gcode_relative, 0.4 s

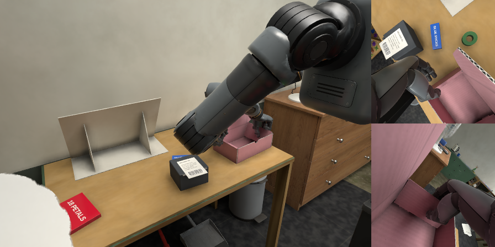R 515 -163 65, 0 -10 -99, 12 -99 10, 18, tips 17 26 123, 25 61 124, 6 62 124, -13 42 57. L 491 90 124, 8 -66 -75, 9 -74 66, 31, tips 17 -23 123, 26 -70 124, 6 -70 124, -13 -40 66. Base. Camera -235 615 592, 82 -40 -41, -45 -89 -3

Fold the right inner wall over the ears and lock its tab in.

T1 G91 G1 X-0.7 Y5.8 Z5.5 A-9.8 B-1.3 C0.1 S24.5
T1 M100 (thumb) -0.2 -3.3 0.3
T1 M100 (index) 0.2 3.2 0.4
T1 M100 (middle) 0.0 3.2 0.6
T2 G91 G1 X0.0 Y0.0 Z0.0 A0.0 B0.0 C0.0 S30.3
